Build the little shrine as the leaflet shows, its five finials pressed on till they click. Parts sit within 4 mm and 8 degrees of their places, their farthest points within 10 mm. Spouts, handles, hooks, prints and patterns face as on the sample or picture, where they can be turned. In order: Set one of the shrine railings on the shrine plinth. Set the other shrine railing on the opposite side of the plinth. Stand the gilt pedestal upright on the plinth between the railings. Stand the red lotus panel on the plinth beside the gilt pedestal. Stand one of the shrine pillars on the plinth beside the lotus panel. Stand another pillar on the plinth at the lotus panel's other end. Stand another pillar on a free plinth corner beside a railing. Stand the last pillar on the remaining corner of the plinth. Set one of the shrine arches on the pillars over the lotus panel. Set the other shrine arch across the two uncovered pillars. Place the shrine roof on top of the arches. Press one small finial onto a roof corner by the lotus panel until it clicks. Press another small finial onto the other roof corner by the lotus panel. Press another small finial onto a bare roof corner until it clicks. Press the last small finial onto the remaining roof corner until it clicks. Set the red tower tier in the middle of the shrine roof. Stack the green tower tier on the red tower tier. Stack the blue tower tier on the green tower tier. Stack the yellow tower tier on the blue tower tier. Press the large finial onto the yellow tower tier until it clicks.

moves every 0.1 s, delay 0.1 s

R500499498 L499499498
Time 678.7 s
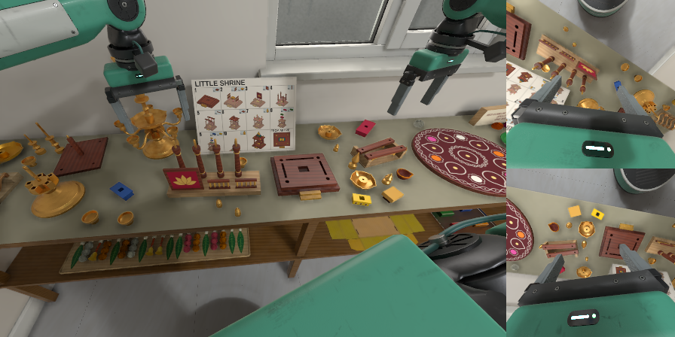C546 R596569367500600499409500459110e639516285 L447568351500600500408500460110e382524283 E475546

R500497498 L499497498
R499493499e500495503 L500493499e502495502
R499487499e500488503 L500487499e502488502
R500481498e500482502 L500482498e501482501
R500476498e499479502 L499477498e501480501
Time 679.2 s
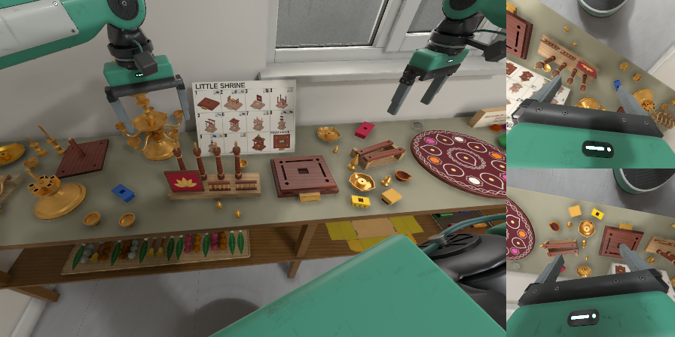C546 R596569368500600499409500459110e639517285 L447567351500600500408500460110e382525283 E475546

R499472498e499478502 L499472498e502478501
R499473498e499479502 L499474499e502478501
R500477499e499480502 L500477499e502480501
R500480499e500481503 L500480498e501482502
R499480498e500481503 L500480498e501481501
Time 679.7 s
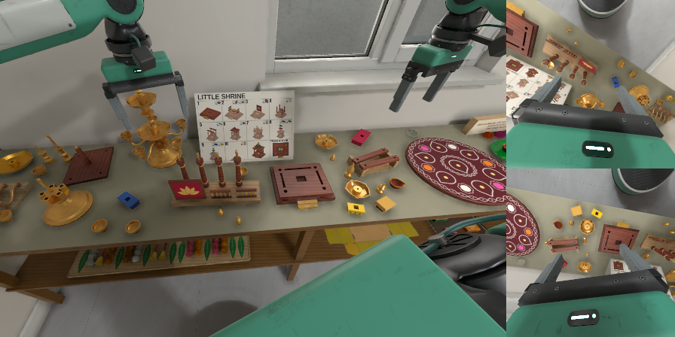C546 R596567368500600499409500459110e639516285 L447565351500600500408500460110e382524283 E475546

R499480498e500481502 L499481499e501481501
R499479498e499481502 L499480498e501481501
R500479498e500481502 L499480498e501482501
R500480498e500481503 L500479498e501482502
R499478499e500480503 L500478499e501480502
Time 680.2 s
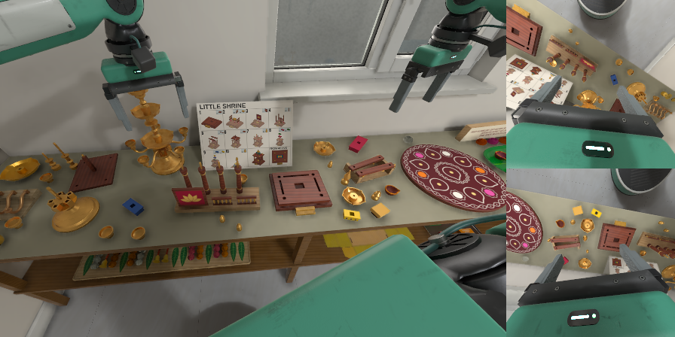C546 R596567367500600499409500459110e639517285 L446566350500600500408500460110e382524283 E475546

R499477499e499478503 L500477499e502478501
R500478498e499479502 L499478498e501480501
R500479498e500481502 L499480498e501482501
R499479498e500481503 L499480498e501481501
R499480498e500481503 L500481498e501481502
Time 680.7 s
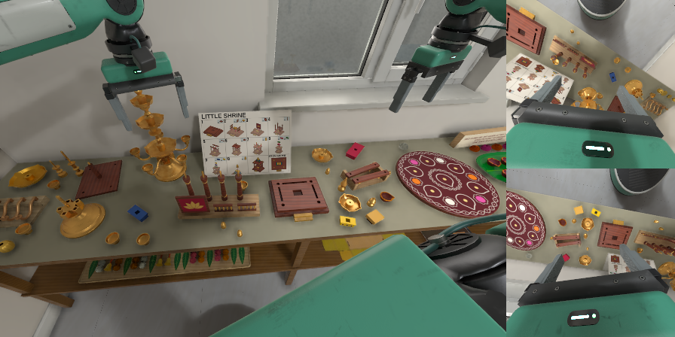C546 R596567367500600499409500459110e639517285 L446566351500600500408500460110e382524283 E475546

R499484498e500481503 L500484498e500482502
R500490498e500487503 L499490499e500488502
R500495498
hold
hold
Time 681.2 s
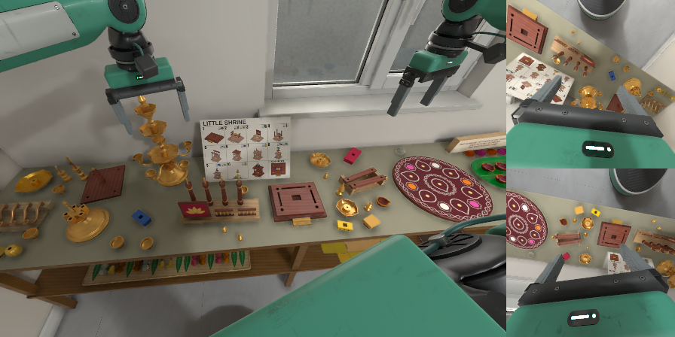C546 R596569367500600499409500459110e639516285 L446568351500600500408500460110e382524284 E475546

hold
hold
E503500
E521501
E550503
E577504
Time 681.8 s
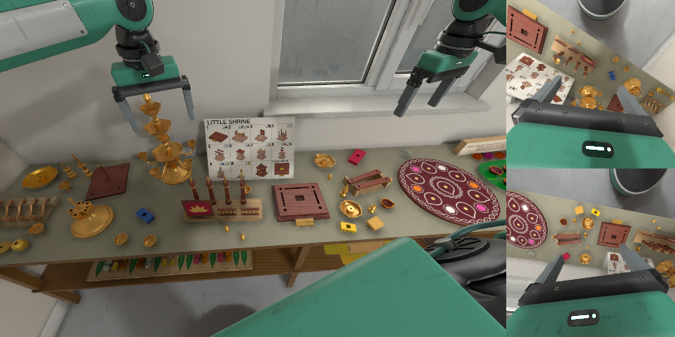C546 R602569363500600499407500463110e641516278 L452568353500600500407500464110e384524289 E478546

E587505
E575504
L499498498 E547503
hold
hold
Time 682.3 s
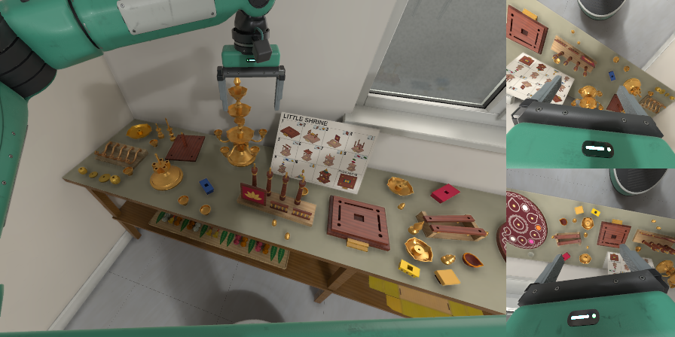C547 R643568316500600499400500500110e649516223 L499567361500600500400500500110e413524326 E499547

hold
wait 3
E496499
E478497
E448494
E414491
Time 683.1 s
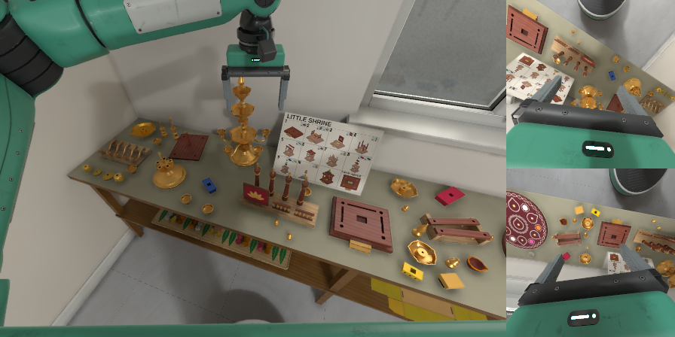C547 R642568317500600499400500499110e649516224 L498567361500600500400500499110e412524325 E499547

E385488
E368486
E366486
E379487
E405490
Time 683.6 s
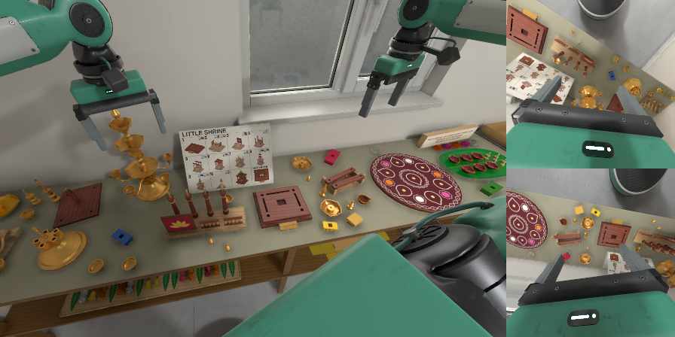C543 R570570382501600499417500444110e627517308 L426568339500600500417500444110e374525262 E465543

E441494
hold
hold
hold
hold
